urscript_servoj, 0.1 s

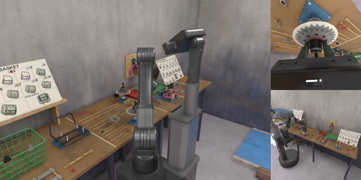R joints 52 35 87 39 65 -110, 405 -319 118, 44 35 -82, -62 78 0, 41. Torso joints 445. Base. Camera -478 690 812, 61 -70 -38, -76 -65 -1
servoj([0.9083, 0.6043, 1.5125, 0.6771, 1.1329, -1.9119])
rq_move(161)
set_torso([0.445])
set_base([0.000, 0.000, 0.0000])

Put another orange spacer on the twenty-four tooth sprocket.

servoj([0.9091, 0.6049, 1.5130, 0.6751, 1.1321, -1.9125])
rq_move(126)
set_base([0.000, 0.000, -0.0001])
